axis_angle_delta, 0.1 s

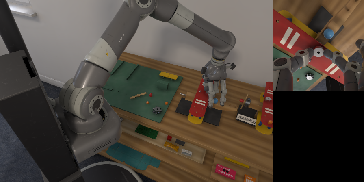R 675 -68 930, 0 1 -100, -41 -91 -1, 21, tips 0 -23 176, 30 94 176, 0 22 178, -30 98 175. Base. Camera -50 -518 1636, 40 63 -67, 84 -55 -2

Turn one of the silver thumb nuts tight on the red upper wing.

position: 0.0 0.0 0.0; rotation: -0.02 0.01 -1.00 24.0; gripper: 0.6; thumb: 0.0 0.9 -0.3; index: 0.0 0.0 0.0; middle: 0.0 -1.5 -0.5; ring: 0.0 0.0 0.0
base: 0.0 0.0 0.0
